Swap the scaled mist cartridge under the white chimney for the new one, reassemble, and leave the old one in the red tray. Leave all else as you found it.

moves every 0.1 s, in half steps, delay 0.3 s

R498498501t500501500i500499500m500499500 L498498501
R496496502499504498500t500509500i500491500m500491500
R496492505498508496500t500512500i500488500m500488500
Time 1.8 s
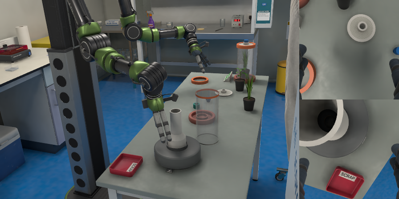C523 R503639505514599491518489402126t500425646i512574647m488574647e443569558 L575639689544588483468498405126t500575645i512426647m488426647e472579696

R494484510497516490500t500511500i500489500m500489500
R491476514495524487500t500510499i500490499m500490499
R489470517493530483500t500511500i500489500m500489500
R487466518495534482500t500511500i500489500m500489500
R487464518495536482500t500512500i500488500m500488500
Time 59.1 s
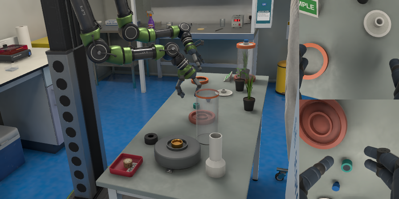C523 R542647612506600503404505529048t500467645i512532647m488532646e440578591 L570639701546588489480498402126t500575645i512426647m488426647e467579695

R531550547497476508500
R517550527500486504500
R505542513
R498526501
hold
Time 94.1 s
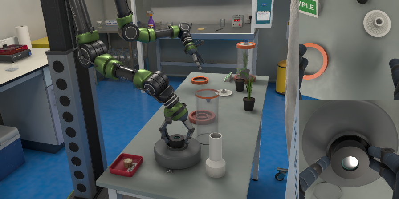C523 R518654513500600499406500534062t500460645i512539647m488539647e436579574 L570639701546588488480498402126t500575645i512426647m488426647e467579695

R498498501500402500500
R500498500501380497500
R501498497501370497500
R501496497502366499500
R502496499500364500500
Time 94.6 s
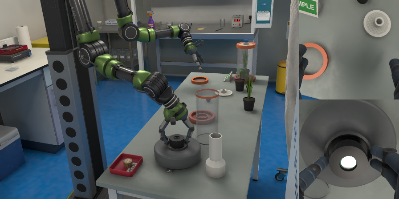C523 R517654514499600500400499503066t500458645i512541647m488541647e438578571 L570639701546588488480498402126t500575645i512426647m488426647e467579695

R500498500500364500500
R498498501502364499500
R498496501503366501500
R498496501501366502500
R499496503501366502500
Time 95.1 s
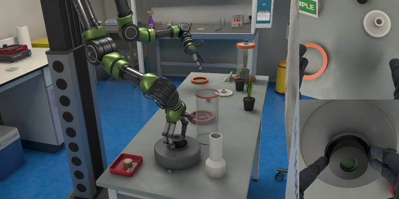C523 R518654514500600499445499416066t500458645i512541647m488541647e450572558 L570639701546588489480498402126t500575645i512426647m488426647e467579695

R499498503501366502500
R499496503501364502500
R499496503501364502500
R497496504499366503500
R497498504498366501500
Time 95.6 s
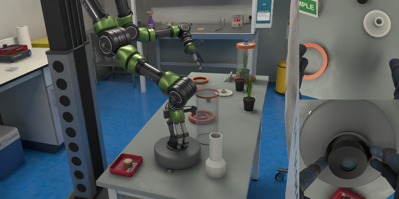C523 R518654513501600499544499410066t500458645i512541647m488541647e465562549 L570639701546588489480498402126t500575645i512426647m488426647e467579695

R497498504498366501500
R496498502498364501500
R496498502499364503500
R496498502499366503500
R496498502498366501500
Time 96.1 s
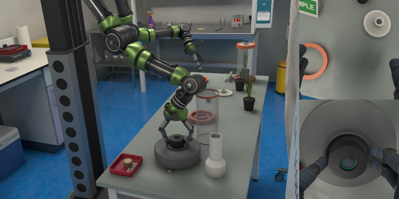C523 R518654514501600500600499493066t500458645i512541647m488541647e468563555 L570639701546588489480498402126t500575645i512426647m488426647e467579695

R496498502498366501500
R496498500498366501500
R496498500500366500500
R496500500500366500500
R497500499499368498500t500505501i500495500m500495500
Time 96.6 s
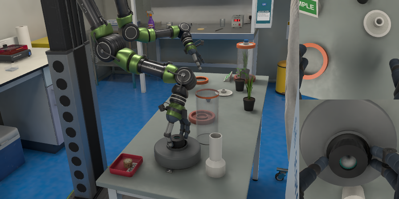C523 R518654514500600500556500583066t500458645i512541647m488541647e455573568 L570639701546588489480498402126t500575645i512426647m488426647e467579695

R497500499499378498500
R499498498498400496500t500505500i500495500m500495500
R498498496498440496500t500505500i500495500m500495500
Rt500505500i500495500m500495500
R497498499t500505500i500495500m500495500
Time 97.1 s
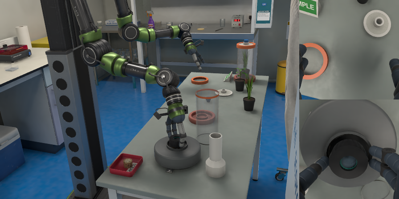C523 R518654514499600500459499591060t500461646i512538647m488538647e440578574 L570639701546588488480498402126t500575645i512426647m488426647e467579695

R498498501500498500500i500497499m500497499
Rt500516496i500488498m500488498
Rt500528490i500478494m500478494
Rt500534487i500474493m500474493
Rt500532488m500474493
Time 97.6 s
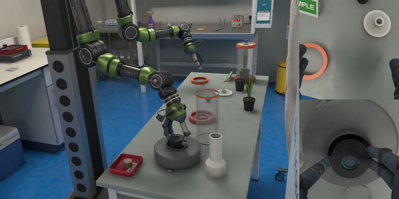C523 R518654514500600499437501578052t500465646i512535647m488535647e437579575 L570639701546588488480498402126t500575645i512426647m488426647e467579695

R496498502500502500500t500533487i500473492m500472492
R496498502500532500500
R496498502500568500500
R496498502500602500500
R497498504500620500500
